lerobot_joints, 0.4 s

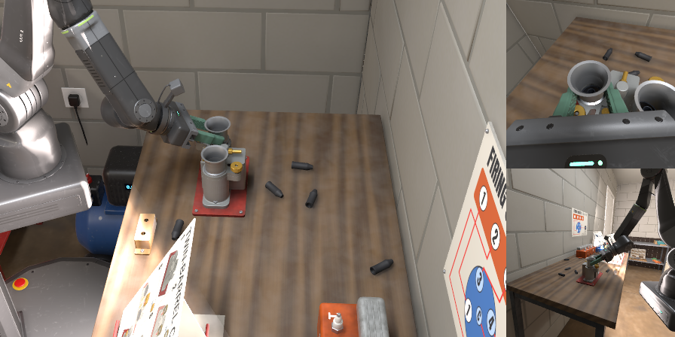R joints 45 31 118 113 40 33, 458 -172 120, 85 0 -53, 0 -100 0, 41. Torso joints 482. Base. Camera 117 -1260 1028, 28 69 -67, 93 -37 0
{"j1.pos": 44.8, "j2.pos": 31.4, "j3.pos": 118.2, "j4.pos": 112.7, "j5.pos": 40.4, "j6.pos": 33.1, "grip.pos": 38, "t1.pos": 481.9, "forward.pos": 0.0, "left.pos": 0.0, "turn_left.pos": 0.0}

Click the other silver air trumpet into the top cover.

{"j1.pos": 45.2, "j2.pos": 33.2, "j3.pos": 118.5, "j4.pos": 114.4, "j5.pos": 41.4, "j6.pos": 30.4, "grip.pos": 29, "t1.pos": 481.9, "forward.pos": 0.1, "left.pos": 0.0, "turn_left.pos": 0.0}
